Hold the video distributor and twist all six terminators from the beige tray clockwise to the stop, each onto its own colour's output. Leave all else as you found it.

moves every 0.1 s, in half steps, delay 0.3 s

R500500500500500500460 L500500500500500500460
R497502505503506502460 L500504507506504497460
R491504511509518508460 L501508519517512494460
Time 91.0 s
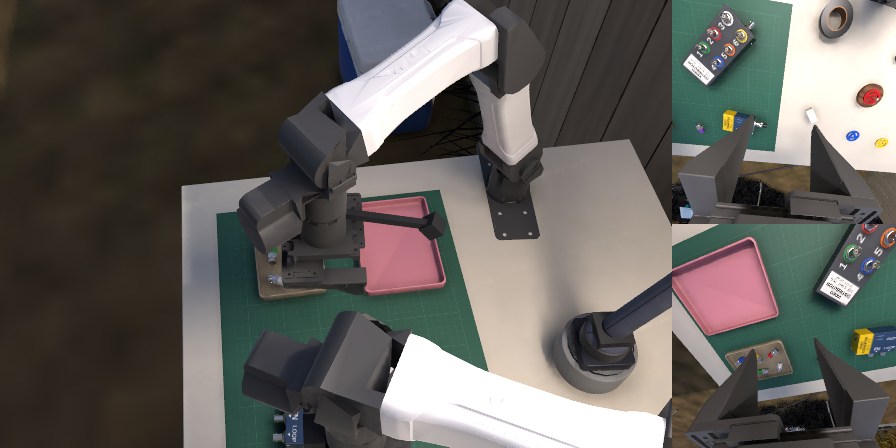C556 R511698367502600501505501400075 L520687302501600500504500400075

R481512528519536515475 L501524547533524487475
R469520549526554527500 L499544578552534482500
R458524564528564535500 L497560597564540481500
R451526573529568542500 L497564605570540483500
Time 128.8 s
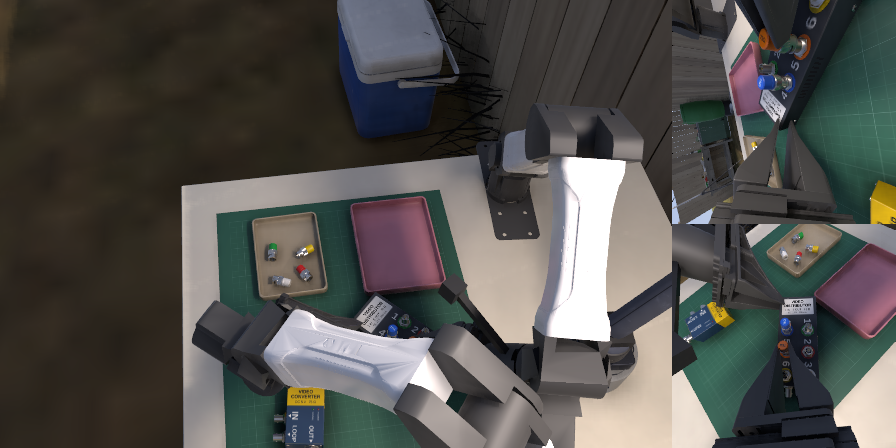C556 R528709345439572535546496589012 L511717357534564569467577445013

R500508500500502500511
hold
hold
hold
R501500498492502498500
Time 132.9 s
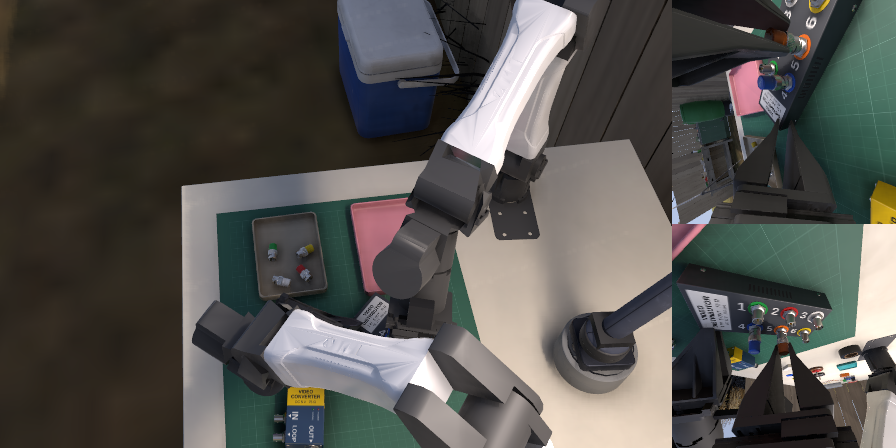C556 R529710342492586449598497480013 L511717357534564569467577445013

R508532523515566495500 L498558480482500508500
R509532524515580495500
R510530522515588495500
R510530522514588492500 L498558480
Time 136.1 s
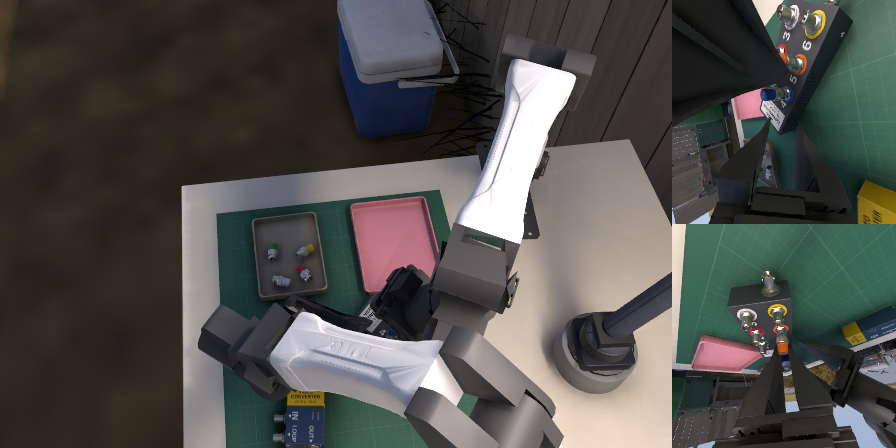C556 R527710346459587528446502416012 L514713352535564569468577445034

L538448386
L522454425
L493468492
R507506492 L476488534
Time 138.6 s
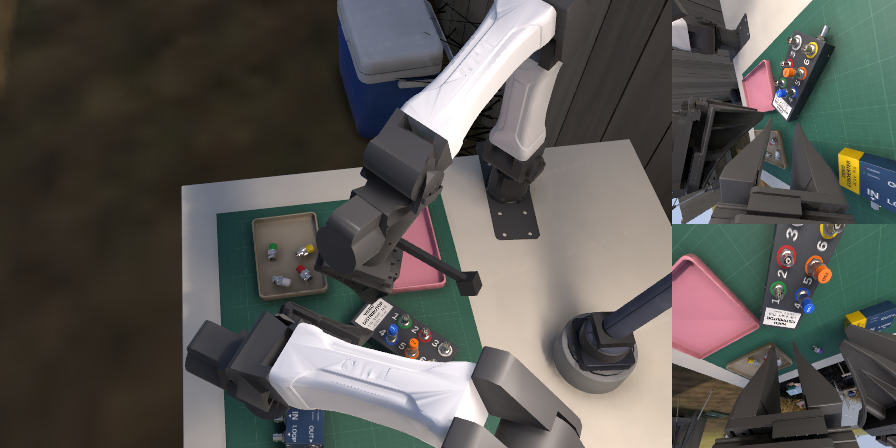C556 R513705363470595496487492401023 L513704347533565569466576445030

R430528582497436554500 L499516509
R449526560501450549500
R469524538504466537500
R486516517504482521500
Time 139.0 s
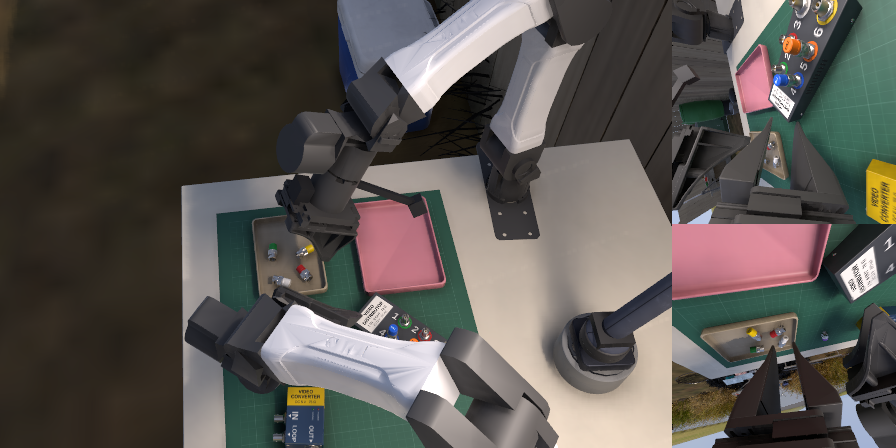C556 R497710381457585469537486408023 L510711355533564569467576445030

hold
hold
hold
R501506498 L508520507
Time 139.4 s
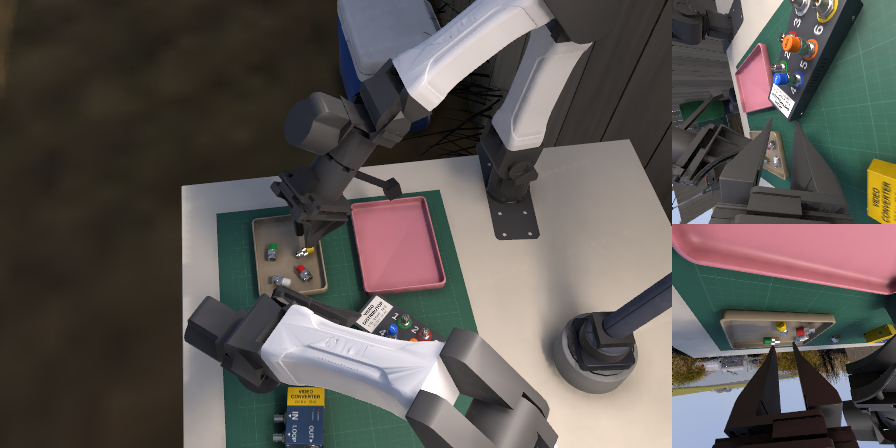C556 R491714388447575461557498418023 L510711355533564569466576445030

R501516498 L509532512
R500526500 L510536510
R500534500 L507530508499500497500
R500532500498500499500 L504524505
R502526501 L503520502
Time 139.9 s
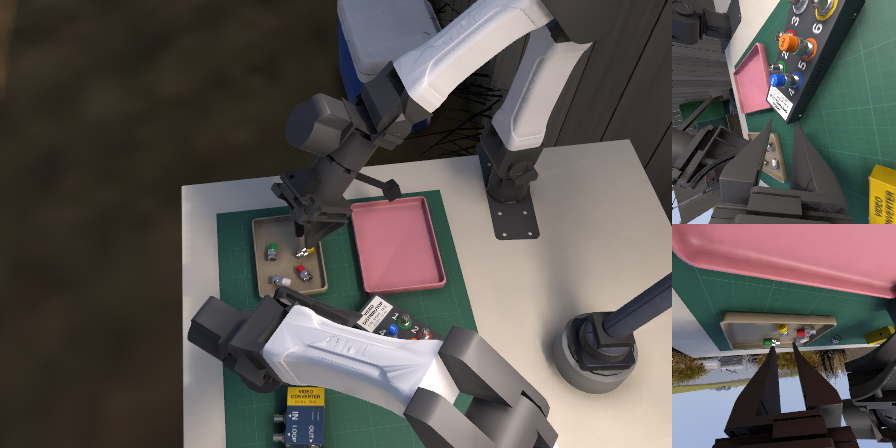C556 R491715387446575461558499418023 L511714356533564569466576445030

R501514498 L503528495495500501500
R501508498 L501536491490500501500
L499532490490500501500
hold
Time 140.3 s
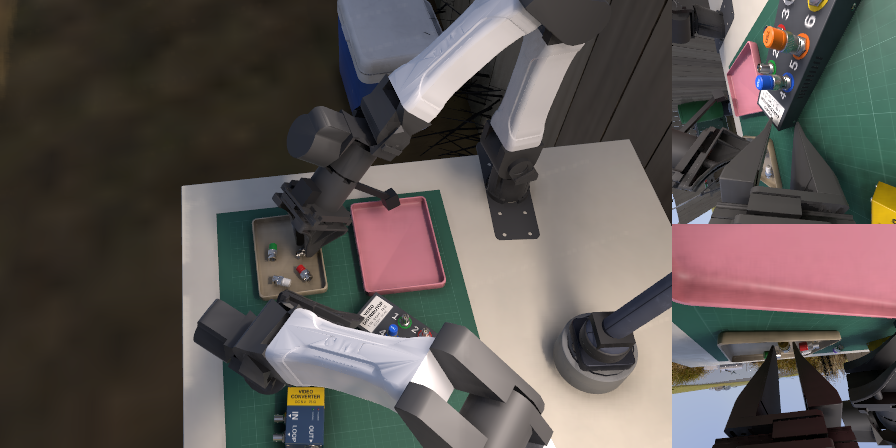C556 R491721387446575461558498418023 L511718357534564569467577445030

hold
R502504501500500500486 L501534491489502503484
L500538488486502504500
L496546484483500506500
L498554480481500505497
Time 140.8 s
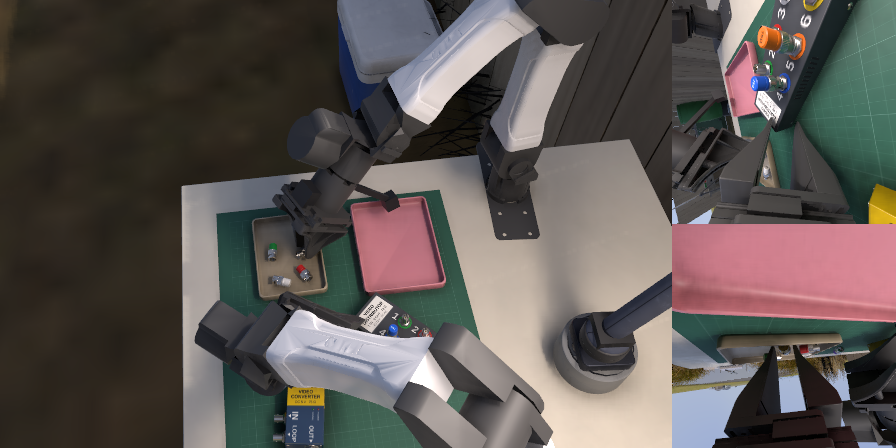C556 R491721387446574461558499418016 L512718357534564569467577445021

hold
hold
R503504499499500497490
R503498499502496501500
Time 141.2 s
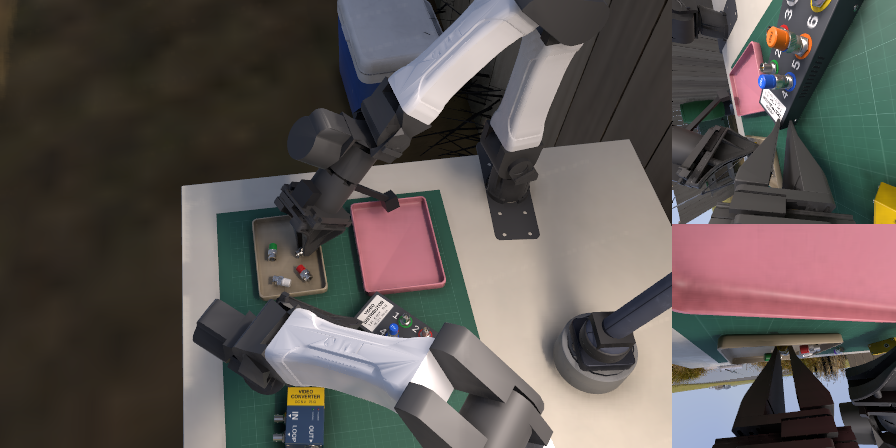C556 R491721387446574461558499418013 L511717357534564569467577445012

R505484496506488506500
R506468494516474512500
R513454482532452516500
R522448469545434522500
R533454459551426523500
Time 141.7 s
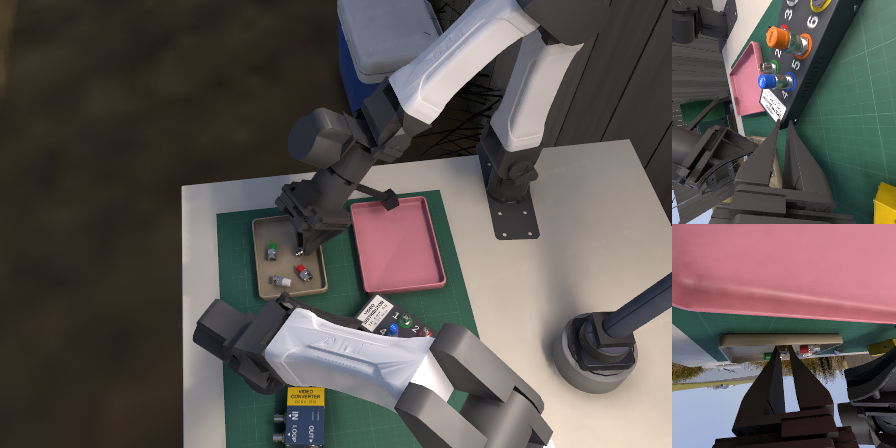C556 R491720387446574460560501420012 L511717357534564569467577445012

R541462452555424520500
R551466444558424520500
R558466436557424521500
R562468432555424520500
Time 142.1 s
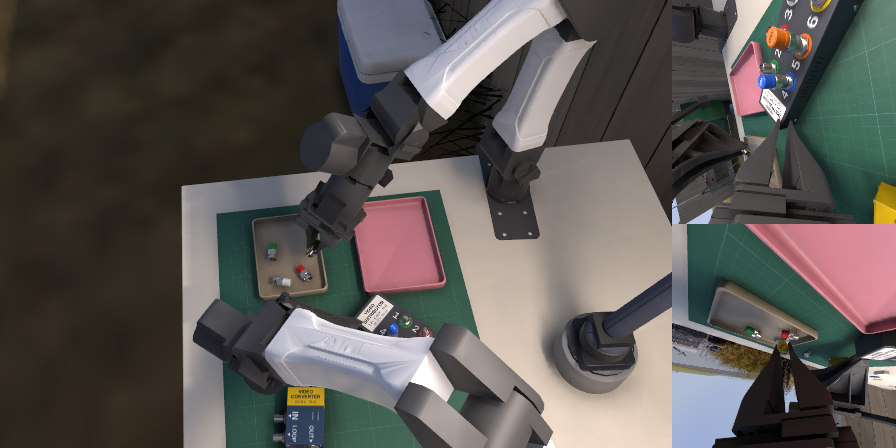C556 R497712381454580462587531461012 L511717357534564569467577445012

R567468423558424520500
R573470418560426516500
R581476413564428514500
R584480410567432511500
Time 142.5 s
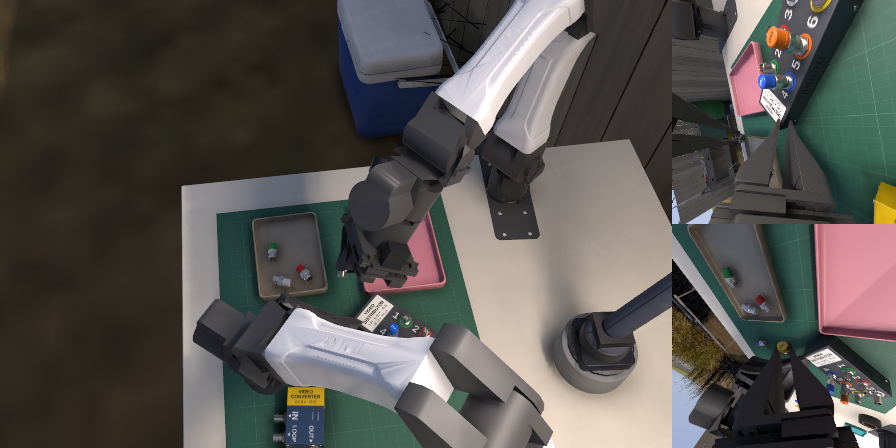C556 R507707370460587471588546516012 L511717357534564569467577445012

R582486414571438509500
R573500426571450504500
R555514449564466500500
R534528473542482499500
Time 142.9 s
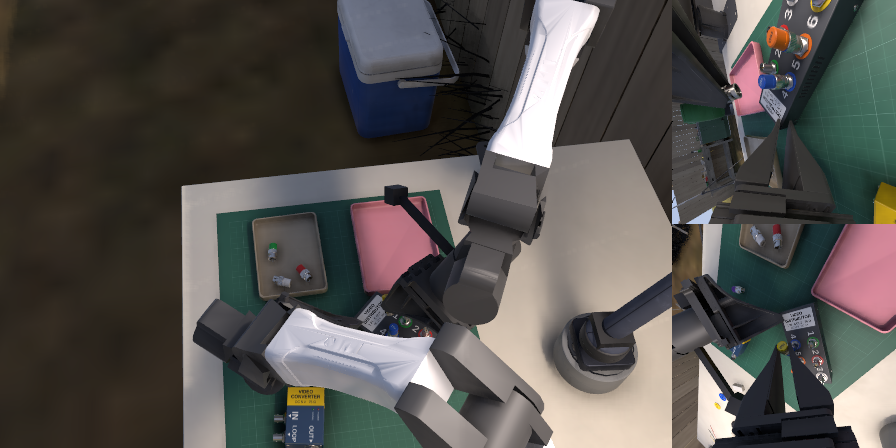C556 R522702352461592490561533572012 L511717357534564569467577445012

R513532489
R504520498
hold
hold
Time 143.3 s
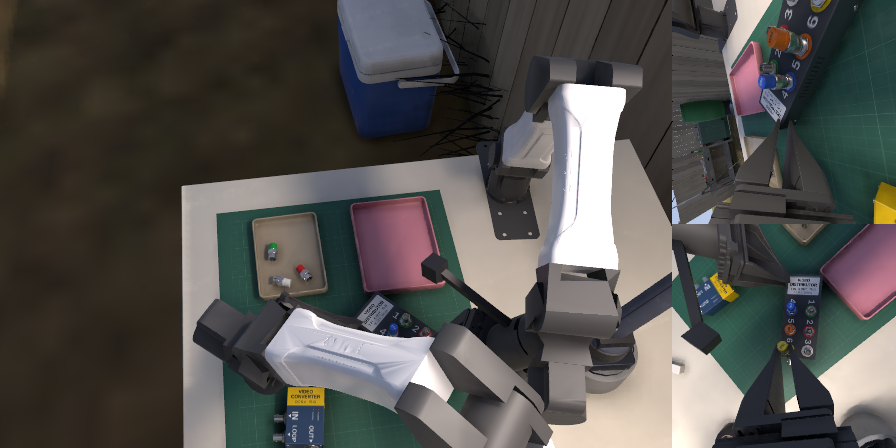C556 R533704341460590518539499592012 L511717357534564569467577445012

R497508501502498501500
R497514501503498502500
R496518502
R497516501
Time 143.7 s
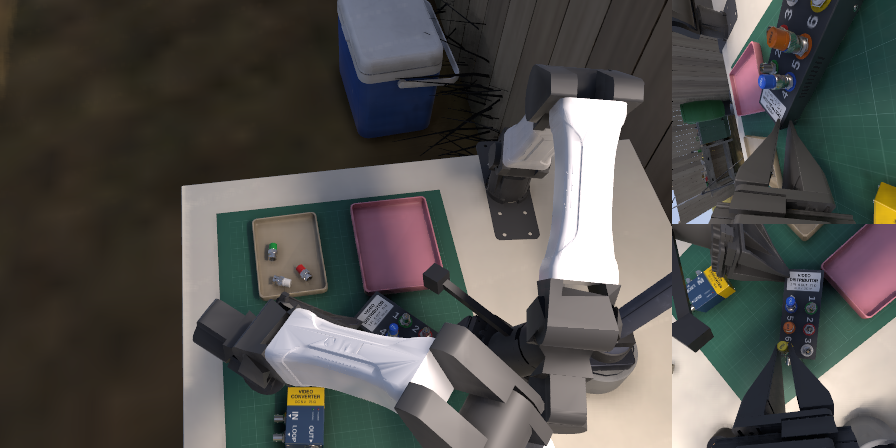C556 R534706340460590518539498592012 L511717357534564569467577445012

R504516498501498498500
R505520496499500497500
R513522494499500495500
R520520489496498491500
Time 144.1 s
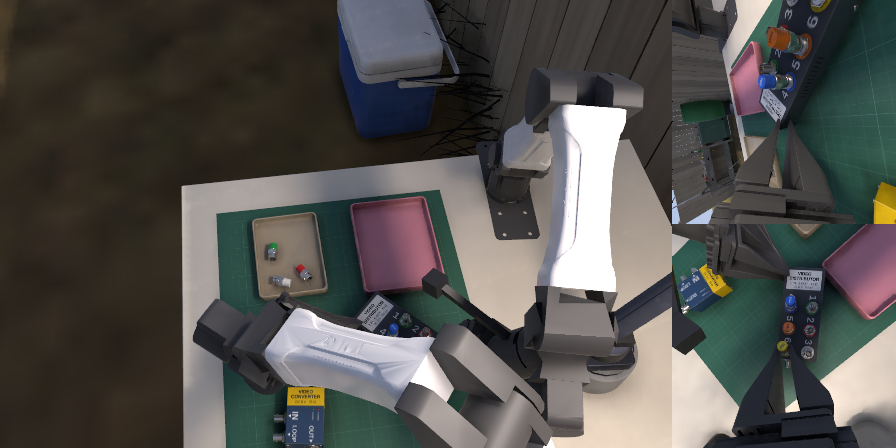C556 R534708340459589519538498592012 L511717357534564569467577445012

R527524486
R530526485
R525526485501498505500
R523528488508500518500 L499556481480502507503
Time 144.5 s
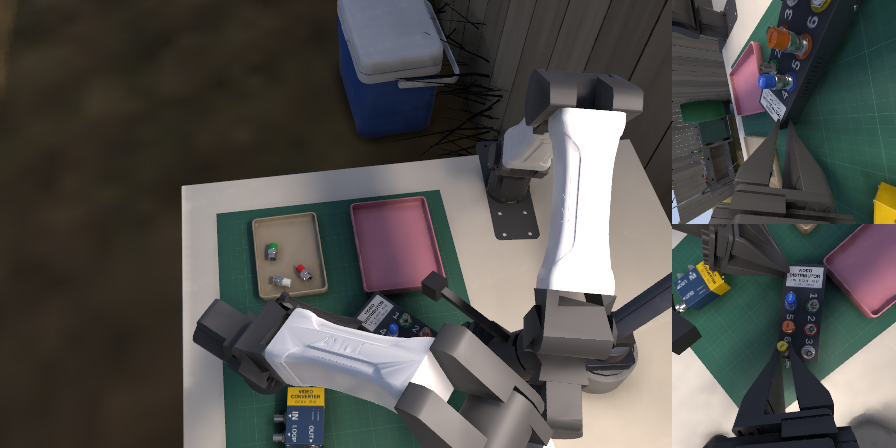C556 R535710340460590519538498592012 L511717357534564569467577445012

R517526491511500525500
R510524494511502525500
R505516496508502518500
R500510500504502509500
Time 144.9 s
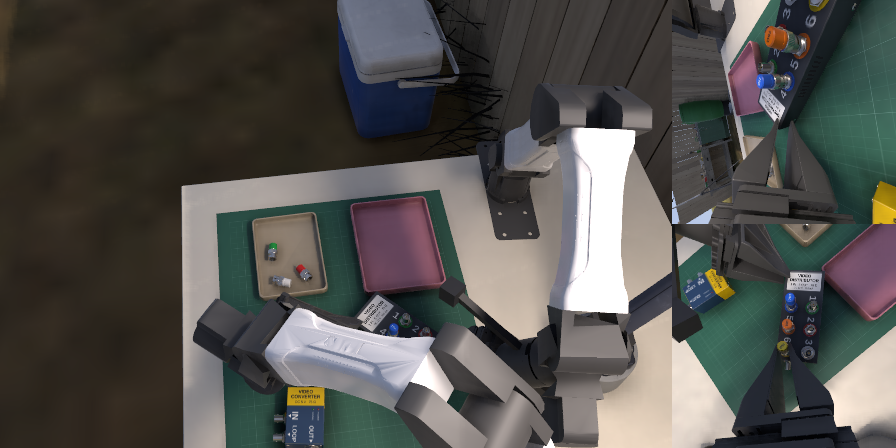C556 R535710340448582524538497593012 L511717357534564569467576445015

R500510500
hold
R504510498
hold
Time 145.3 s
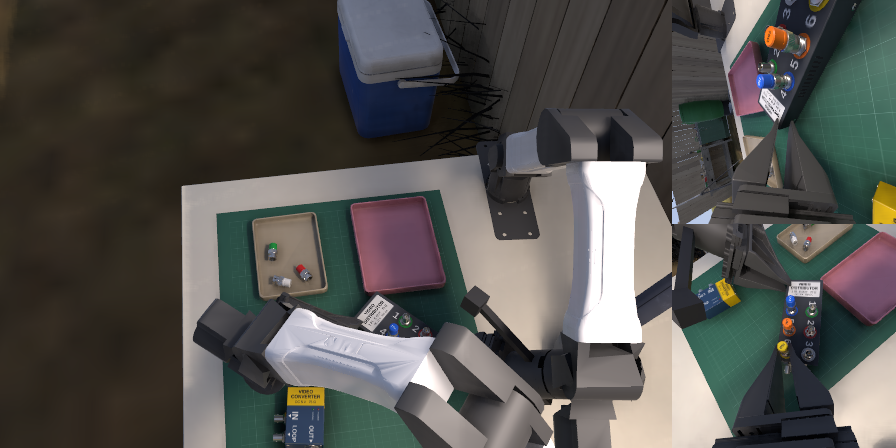C556 R535710340438573528538497592012 L511717357534564569467576445015

R501510498499502497510
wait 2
R502508497500500500500
R501504498498500499500
R499488497486504496500
R502472497472508493500
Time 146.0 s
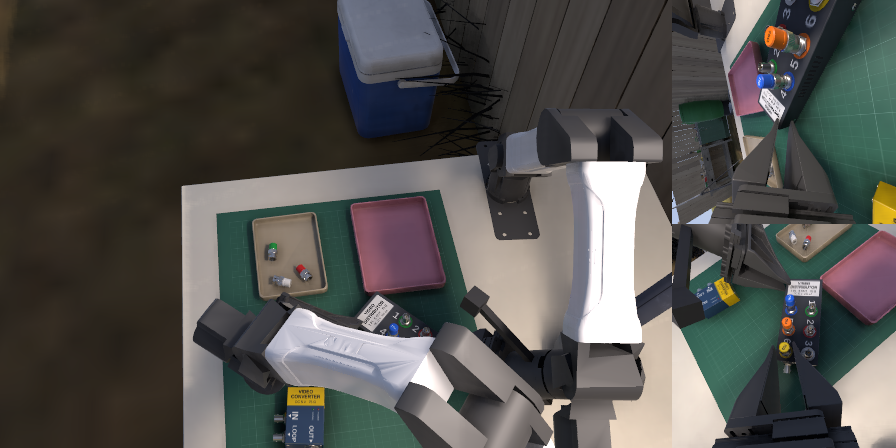C556 R535710340438573529538496592022 L511717357534564569467576445015

R500460496452520484500
R500458496436530475500
R500464496427536467500
R502474497425538461500
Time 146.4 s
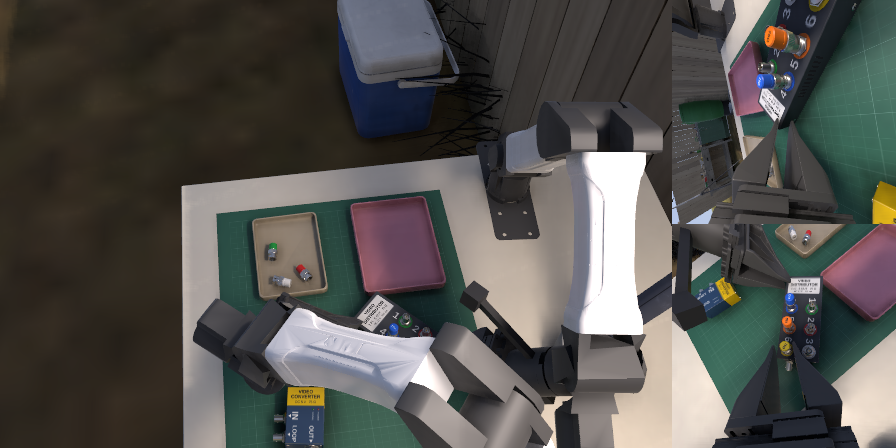C556 R535707340442578522542506591022 L511717357534564569467576445015

R502482497431538455500
R502490497434536450500
R502496497437536445500
R502506497444534442500
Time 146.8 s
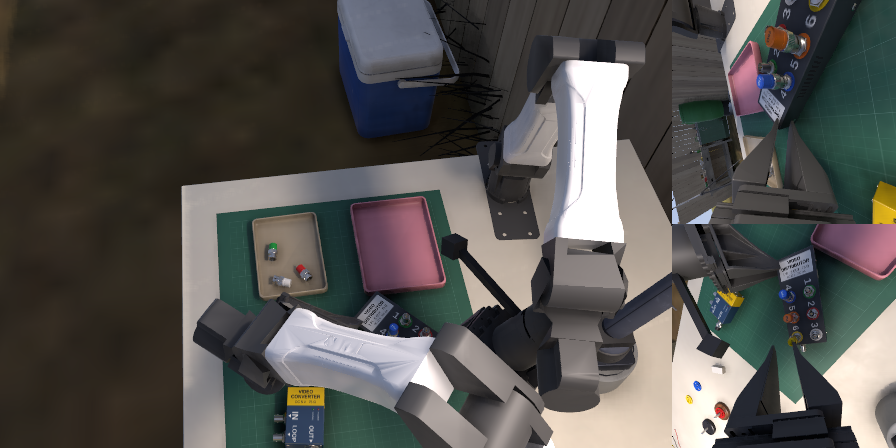C556 R535701339461592495564531571022 L511717357534564569467576445015

R503524495457532438500
R504540498472528437500
R503542499488520454500
R502538501496510475500
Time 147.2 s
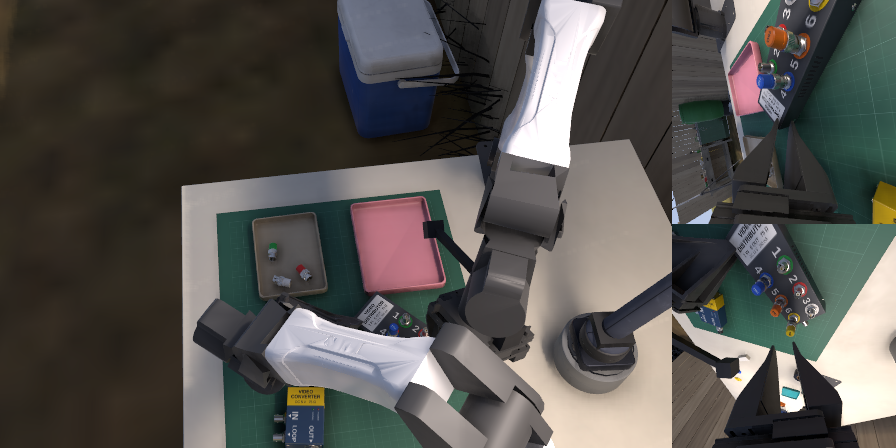C556 R535701338490592461589526538022 L511717357534564569467576445015

R499526502
hold
R500506500
hold
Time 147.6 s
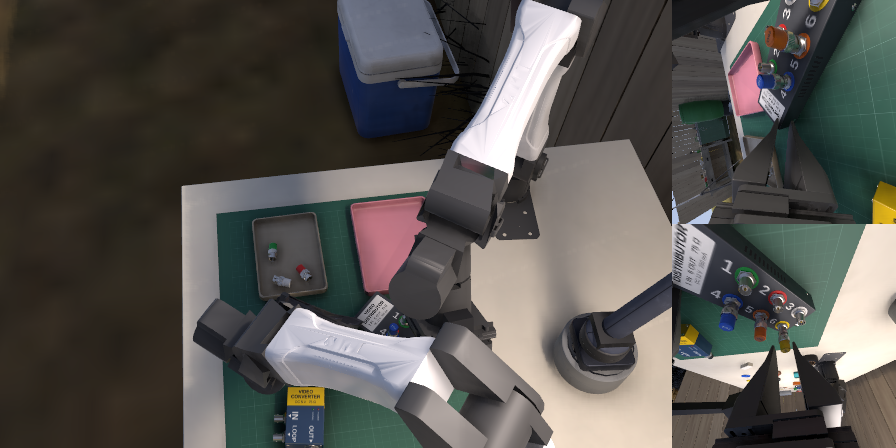C556 R536708338512586450597500523022 L511717357534564569467576445015

R497506501501502498488
hold
hold
hold
hold
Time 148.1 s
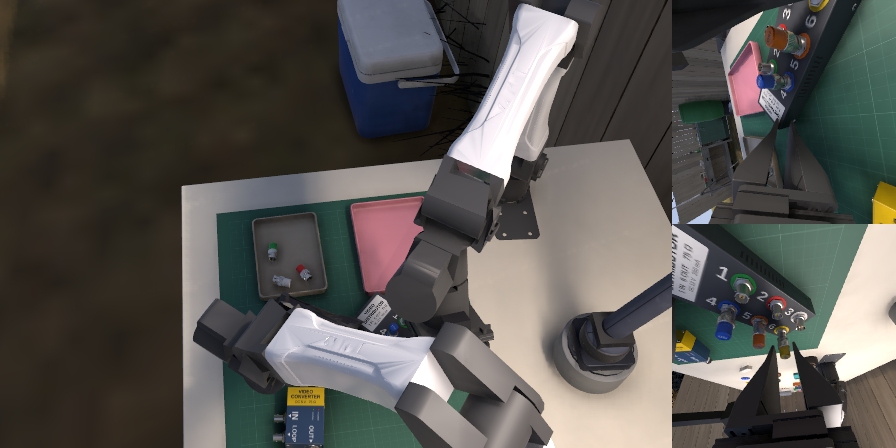C556 R536710338513586450597499523018 L511717357534564569467576445015

R500504500500500500497
R498504499500506500497
R496504500503532499497
R495504501503560499497
R495502501502574501497
R494504503502576501497
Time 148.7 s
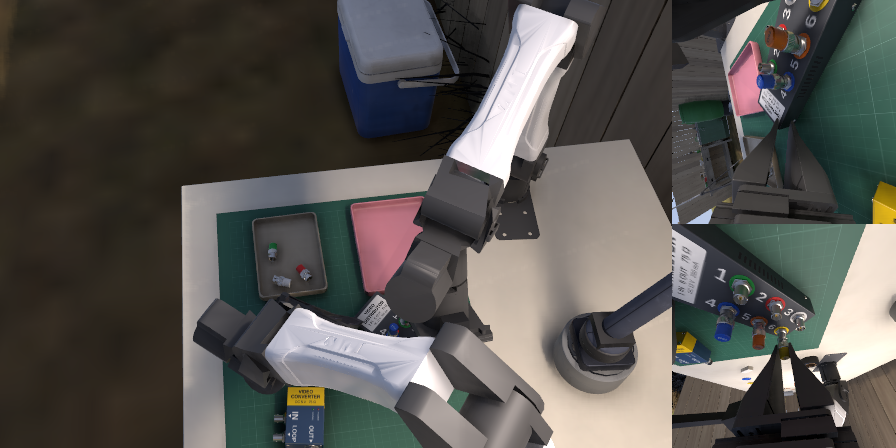C556 R536710338512586450598498520013 L511717357534564569467576445015

R496512507507578500497
R499518513510576499497
R503524515510562499506
R503528518510546499500
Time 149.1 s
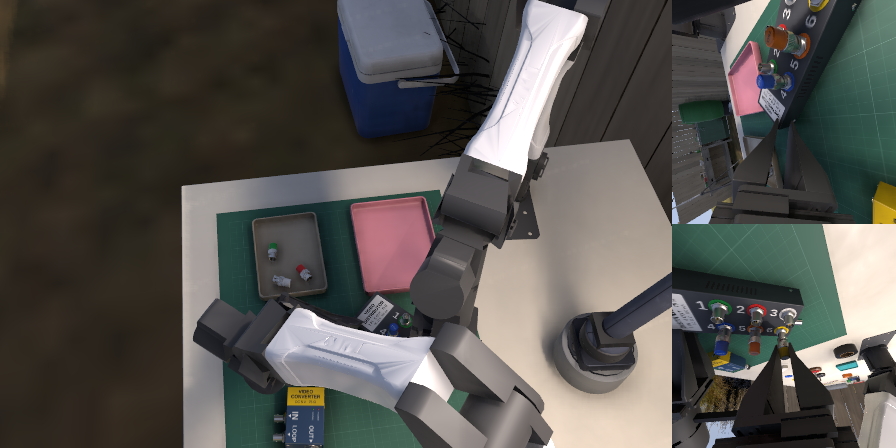C556 R535710338488587451596497471013 L511717357534564569467576445015

R506528517511538497500
R506528517511536497500
R506528517511536497500
R506526517512536495500
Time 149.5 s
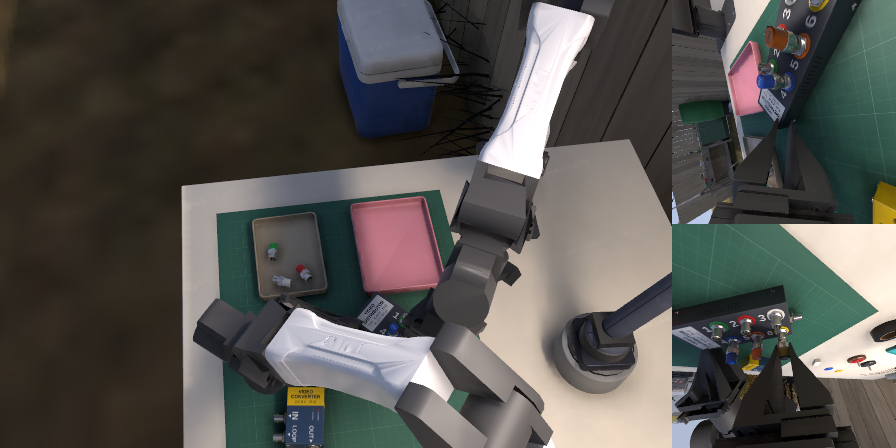C556 R535710338470587461577498436013 L511717357534564569467576445015

R507524516512540495500
R507518516509546496500
R507518516509558496500
R509516517510570494500
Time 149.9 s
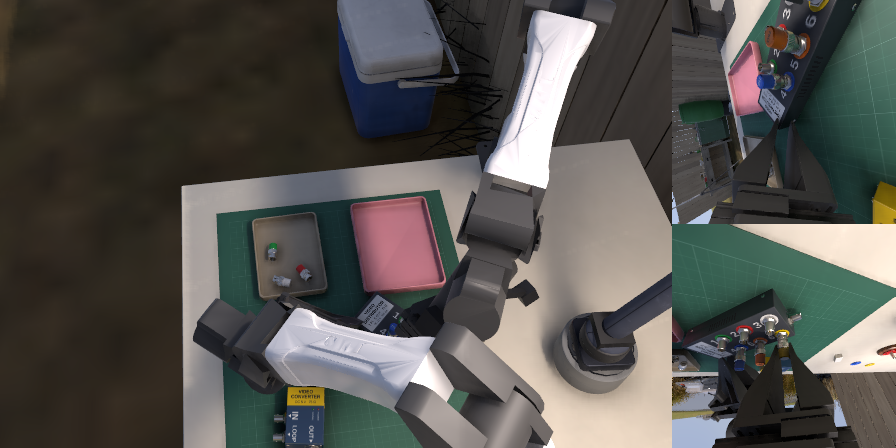C556 R535711339462587470558498419013 L511717357534564569467576445015

R510516515510576494500
R509514512509576496500
R510514510507572495500
R508514509507568495500
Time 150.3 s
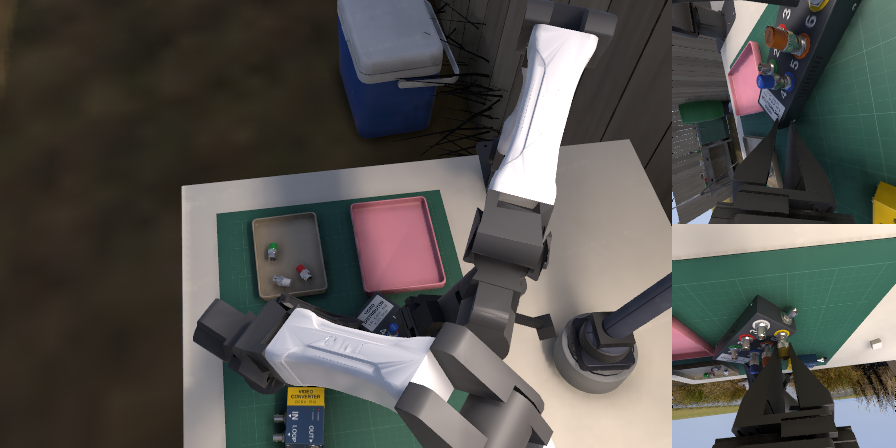C556 R535711339453588490520499402013 L511717357534564569467576445015

R509512508505558496500
R509512505505548496500
R506504501504528498500
R503496499503512499500
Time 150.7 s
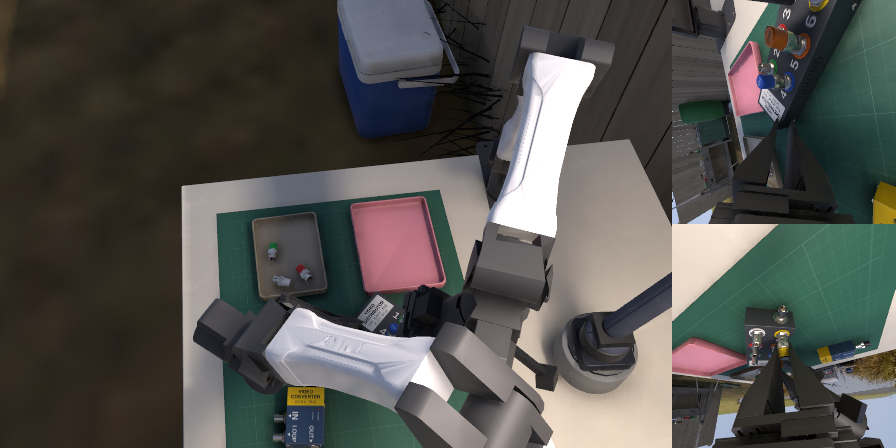C556 R535711340455588514471501404013 L511717357534564569467576445015

R501494498
R502494497500500500500
R502496497
hold
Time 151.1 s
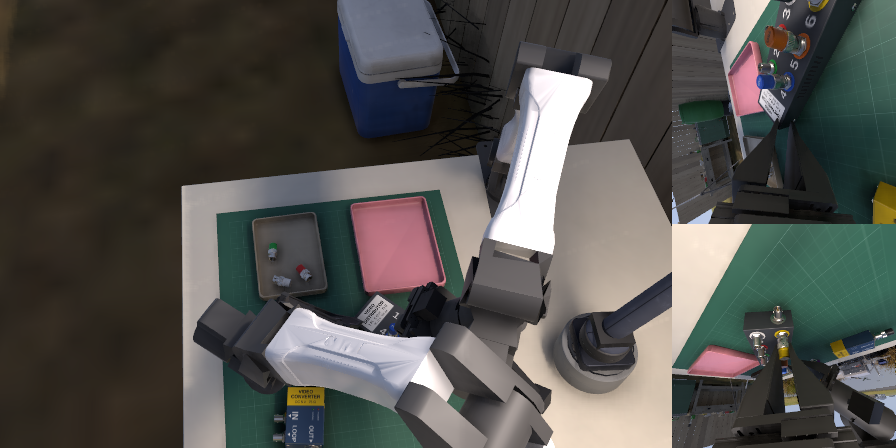C556 R535711341458588523455502411013 L511717357534564569467576445015

hold
L498554483483502506514
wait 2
L502546485484500504500
L503530490489500503500
L506506501498500499500
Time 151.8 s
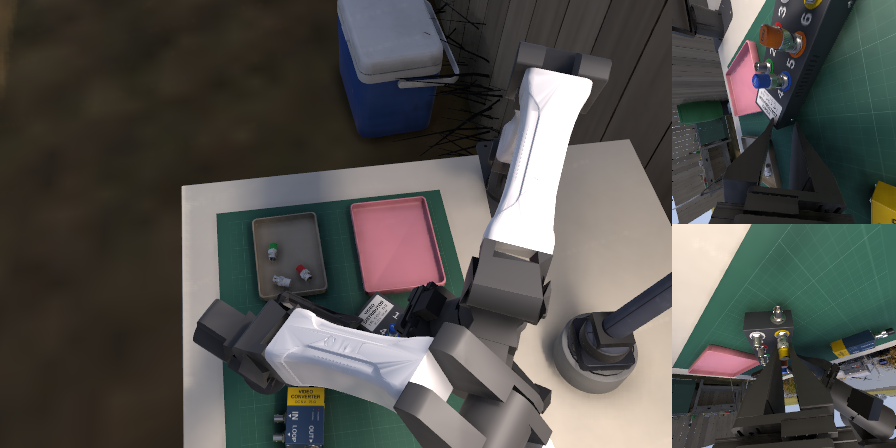C556 R535711341458588523455502411013 L511719357533565568466576444030

L511486502501502498500
L512470495501502498500
L515454474
L524436447
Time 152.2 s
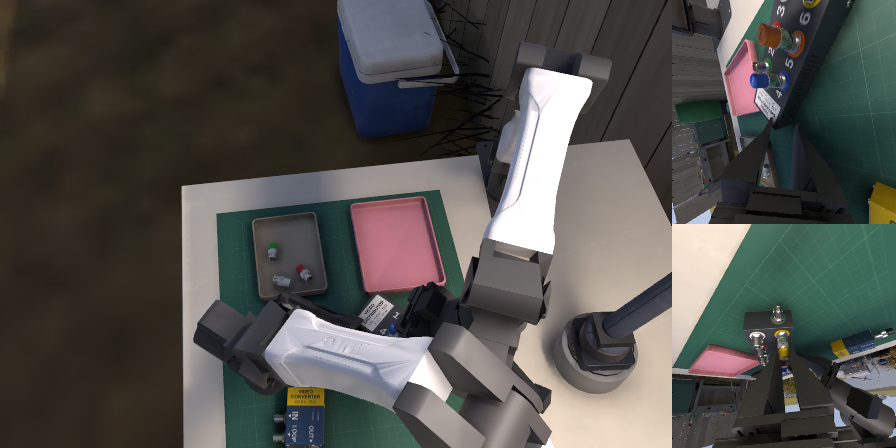C556 R535711341458588523455502411013 L511718357533565569467576444029

L523446449
L509480484
L500514516
L493526519
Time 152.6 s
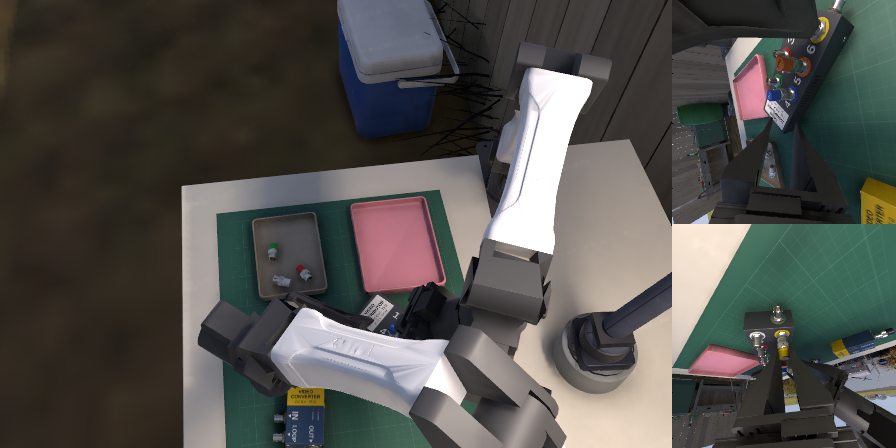C556 R535711341458588523455502411013 L515711352535564568468577444029

L494520515
L497512510
hold
hold
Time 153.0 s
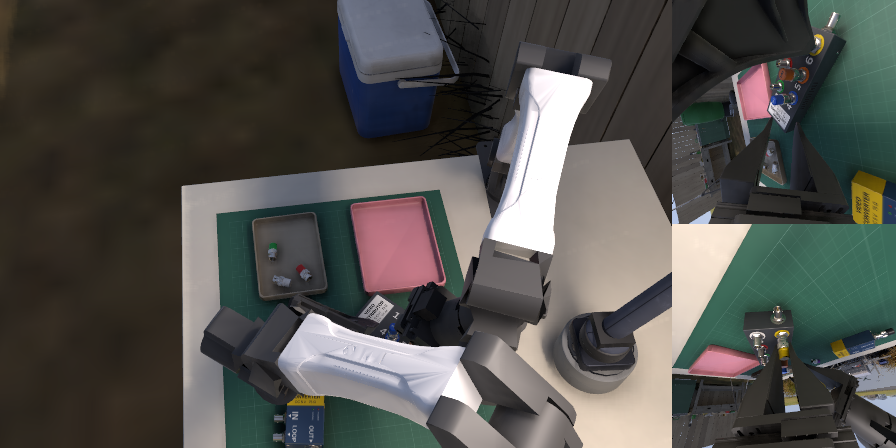C556 R535711341458588523455502411013 L515711352534564569467577445029

hold
L502516508
L505530512
L508534509499500497500
L507530504
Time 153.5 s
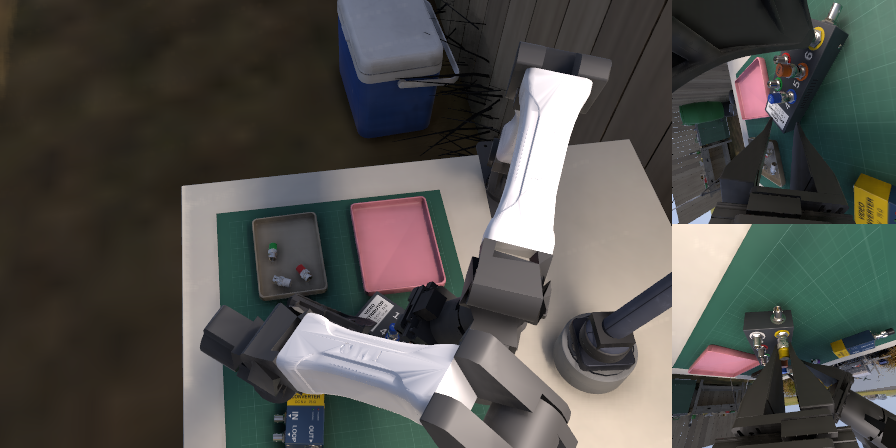C556 R535711341458588523455502411013 L515712352534564569467577445029

L503524502
L502520501
L500526496495500501500
L501534491490500501500
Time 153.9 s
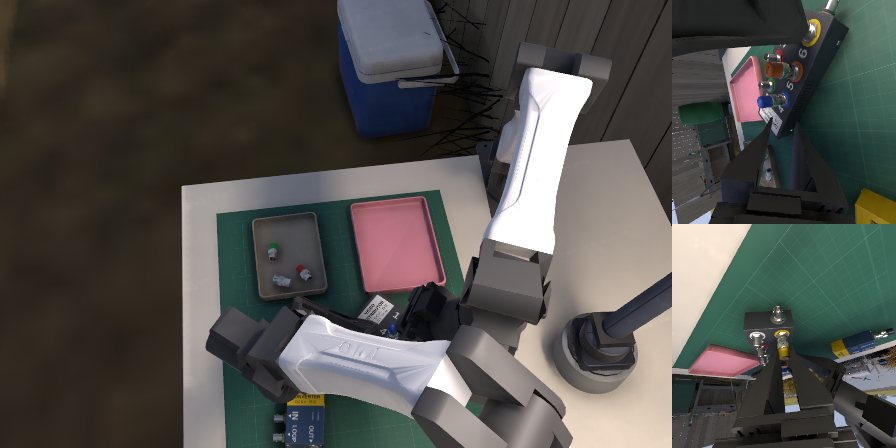C556 R535711341458588523455502411013 L516716354534564569467577445029

L501532491490500501500
hold
hold
L500534488489500503485
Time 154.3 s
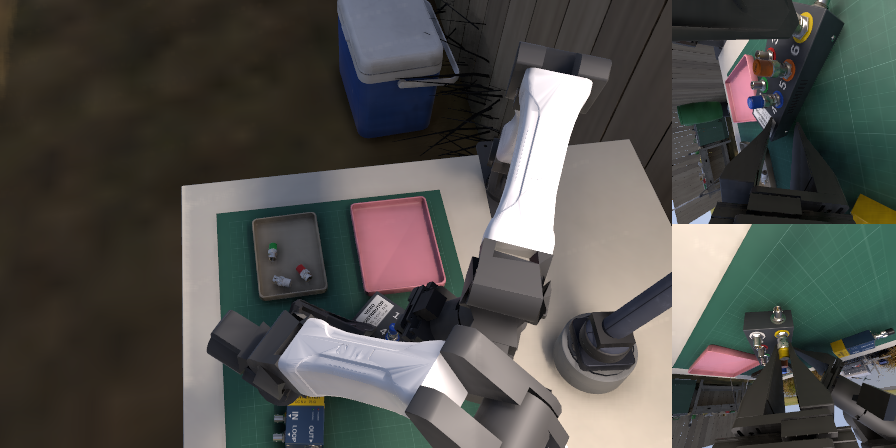C556 R535711341458588523455502411013 L516719354534564568467576445029

L500538488485500505500
L501542487484500504500
L498554480481500505500
L498554480
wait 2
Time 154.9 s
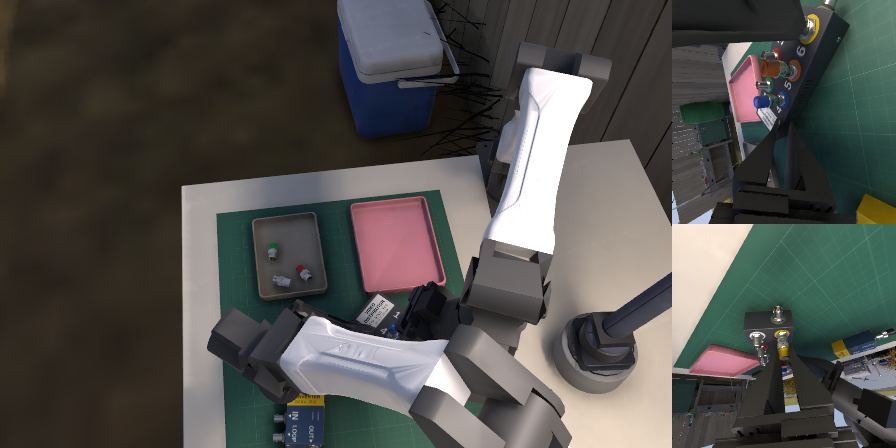C556 R535711341458588523455502411013 L516717354534564569467577445015

R500496496500500500510
hold
R500494496497500501500
hold
R503490499495496501500
R501474498487488502500
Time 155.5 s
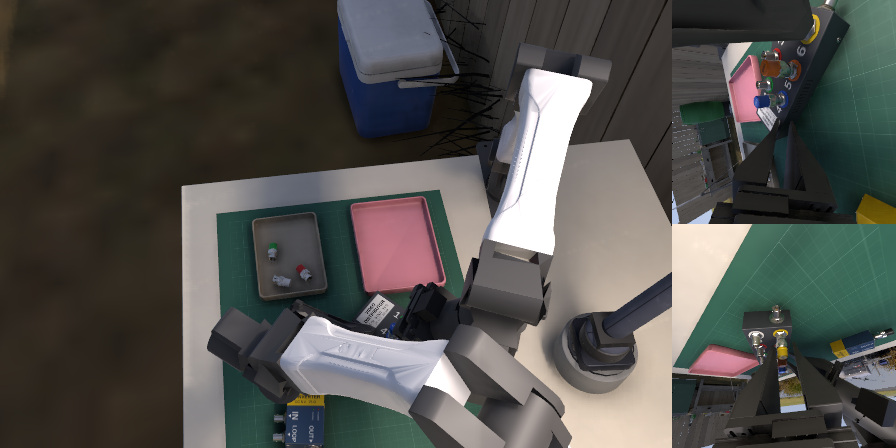C556 R535711340458588523455502411023 L516717354534564569467577445015

R500458496476470502500
R503452490466448506500
R500458493465432512500
R499468495471422518500
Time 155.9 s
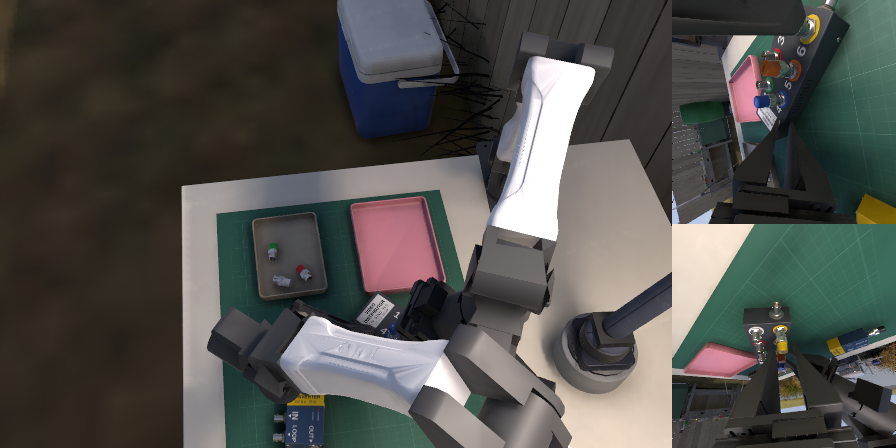C556 R535708340457589516460496408023 L516717354534564569467577445015

R498482496483418525500
R499496497499420530500
R499518502517430522500
R498544503537444508500
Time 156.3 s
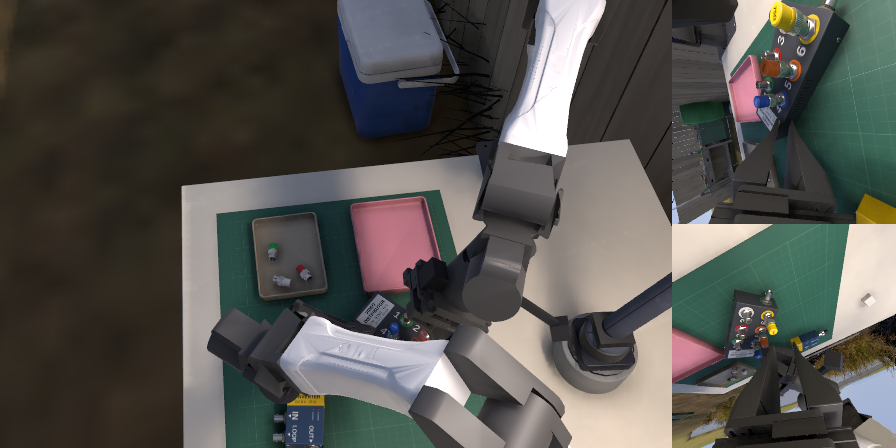C556 R535700338452584474507474404023 L516717354534564569467577445015

R500556504540464498500
R501552503528482495500
R500536504514494496500
hold
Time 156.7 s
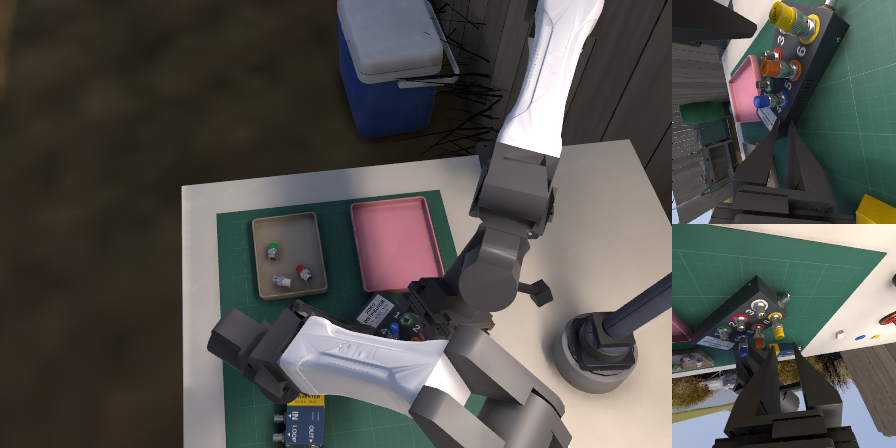C556 R535706339457584466551491414023 L516717354534564569467577445015

R500508500503500499500
hold
R497504501
R497502501501500498488
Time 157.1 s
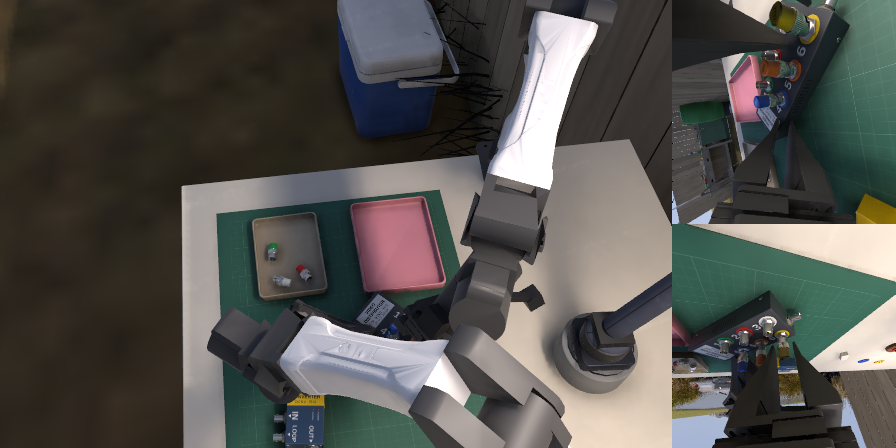C556 R535711339460587472555498417023 L516717354534564569467577445015

hold
hold
R499502497500500500497
R499502497500500500497
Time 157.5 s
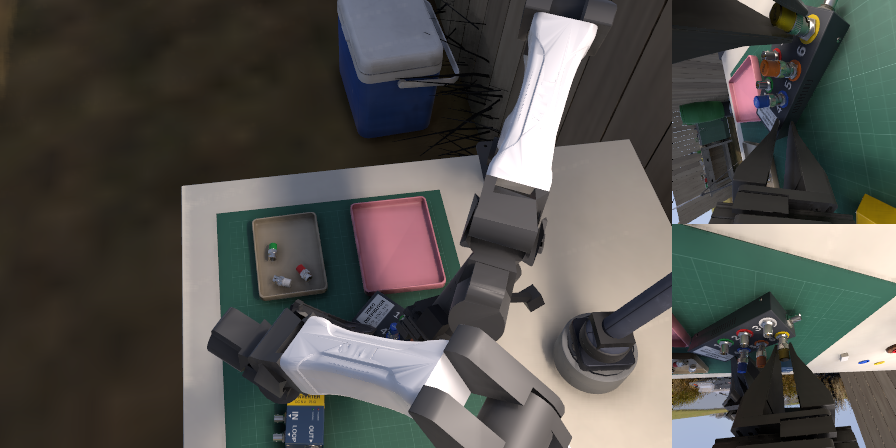C556 R535712339460587472555498416013 L516717354534564569467577445015

R498502499500500500497
R498502499500500500497
R498502499500502500497
R500506504504514498497
R505514512509538496497
R507516516511556497506
R505516515511564497500
R505514515509566496500
R506514513508566498500
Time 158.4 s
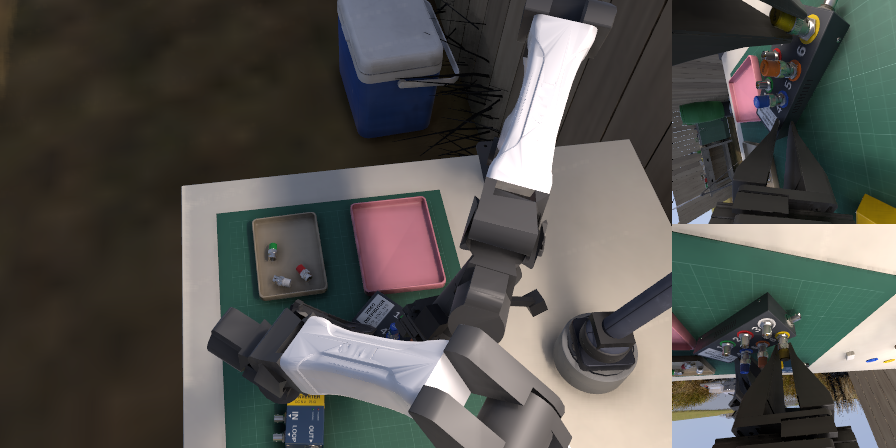C556 R535712339458588477546498411013 L516717354534564569467577445015

R506512510506564497500
R504512509506556497500
R503506506504542498500
R501496503502522501500
